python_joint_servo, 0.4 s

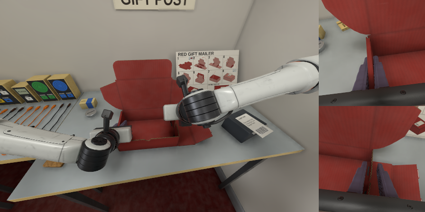R joints 110 37 -108 132 -124 83 -77, 480 -131 96, 67 -4 -74, -5 -100 1, 26. L joints 98 33 -120 130 -160 81 -67, 513 110 36, 83 -4 -55, -5 -100 0, 10. Torso joints 252. Base. Head -9 40. Camera 154 -13 431, 76 -11 -64, -15 -99 0
right.servo_j([1.918, 0.648, -1.878, 2.309, -2.168, 1.443, -1.347])
right.gripper.move(0.026)
left.servo_j([1.707, 0.572, -2.097, 2.276, -2.785, 1.419, -1.167])
left.gripper.move(0.010)
torso.move(0.252)
base.move(0.000, 0.000, 0.000)
head.move(-0.149, 0.701)

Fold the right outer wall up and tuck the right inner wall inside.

right.servo_j([1.953, 0.888, -1.788, 2.091, -1.792, 1.293, -1.856])
right.gripper.move(0.017)
left.servo_j([1.698, 0.536, -2.076, 2.232, -2.761, 1.429, -1.165])
left.gripper.move(0.008)
